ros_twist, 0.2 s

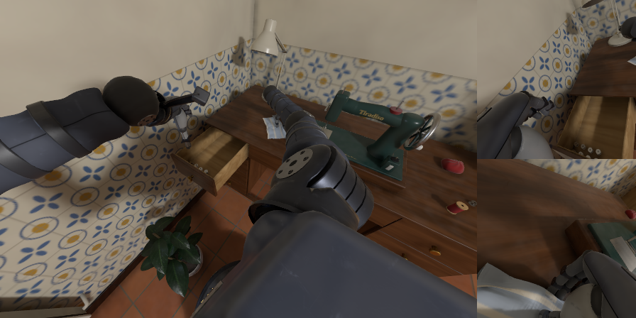R 316 -808 776, 2 2 -100, -79 -61 -3, 19, tips 18 21 126, 21 56 125, 4 56 125, -13 57 122, -33 79 112. L 431 -283 1048, 6 -22 -97, -68 70 -20, 96, tips 15 12 123, 21 -106 124, 4 -106 125, -13 -107 122, -28 -104 102. Camera 95 -63 1348, 37 -53 -76, -82 -58 0

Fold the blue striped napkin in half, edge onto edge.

right_twist: {linear: {x: 0.000, y: 0.000, z: 0.000}, angular: {x: 0.00, y: 0.00, z: 0.00}}
right_gripper: {position: 0.007}
right_thumb: {thumb_x: 0.005, thumb_y: 0.035, thumb_z: -0.002}
right_index: {index_x: 0.005, index_y: 0.007, index_z: 0.001}
right_middle: {middle_x: 0.000, middle_y: 0.000, middle_z: 0.000}
right_ring: {ring_x: 0.000, ring_y: 0.000, ring_z: 0.000}
right_little: {little_x: 0.000, little_y: 0.000, little_z: 0.000}
left_twist: {linear: {x: 0.000, y: 0.000, z: 0.000}, angular: {x: 0.00, y: 0.00, z: 0.00}}
left_gripper: {position: 0.096}
left_thumb: {thumb_x: 0.000, thumb_y: 0.000, thumb_z: 0.000}
left_index: {index_x: 0.000, index_y: 0.000, index_z: 0.000}
left_middle: {middle_x: 0.000, middle_y: 0.000, middle_z: 0.000}
left_ring: {ring_x: 0.000, ring_y: 0.000, ring_z: 0.000}
left_little: {little_x: 0.000, little_y: 0.000, little_z: 0.000}
